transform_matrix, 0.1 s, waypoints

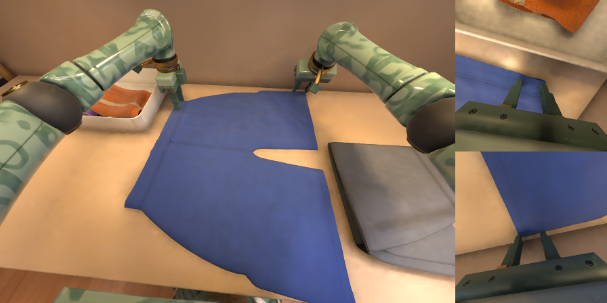R 815 -221 29, 43 1 -90, -1 100 1, 37. L 708 221 21, 0 -2 -100, 100 3 0, 37. Base. Head 5 55. Camera 254 6 387, 57 5 -82, 9 -100 0
right matrix: -0.905 -0.006 0.426 0.815 0.000 1.000 0.014 -0.221 -0.426 0.013 -0.905 0.029; gripper: 0.037
left matrix: -0.031 1.000 -0.004 0.708 0.999 0.031 -0.022 0.221 -0.022 -0.005 -1.000 0.021; gripper: 0.037
base: 0.000 0.000 0.000
head: 0.089 0.961

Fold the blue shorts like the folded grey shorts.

right matrix: -0.905 -0.006 0.425 0.815 0.000 1.000 0.014 -0.221 -0.425 0.013 -0.905 0.028
left matrix: -0.031 1.000 -0.004 0.709 0.999 0.030 -0.023 0.221 -0.023 -0.005 -1.000 0.022
head: 0.092 0.958
